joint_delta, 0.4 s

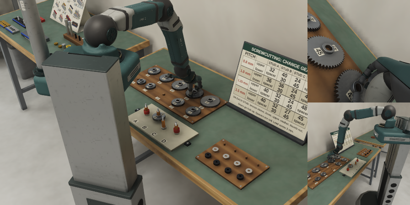R joints 17 92 75 -25 0, 614 -151 5, 3 -1 -100, 96 -29 3, 13, tips 17 26 106, 18 64 107, 6 44 73. Torso joints 980. Base. Camera -1077 -697 1173, 75 35 -56, 36 -93 -9

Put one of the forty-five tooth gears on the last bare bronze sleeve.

R500489510505501487t502521492i504480489m500500496 B500500500
